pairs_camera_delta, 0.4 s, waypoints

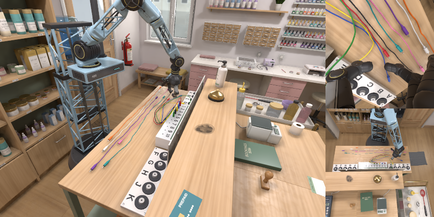R 70 -116 1362, -10 79 60, -37 -59 72, 27, tips 0 -29 158, 30 125 157, 0 22 160, -30 124 157. Camera 682, 4 -85 -52

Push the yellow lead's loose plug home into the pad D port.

position x=+42 y=+10 z=-17 rotation rx=-2.6 ry=+15.4 rz=+8.9 grip=-16 thumb thumb_x=+0 thumb_y=+7 thumb_z=-1 index index_x=+0 index_y=-2 index_z=+2 middle middle_x=+0 middle_y=-8 middle_z=-3 ring ring_x=+0 ring_y=-1 ring_z=+1
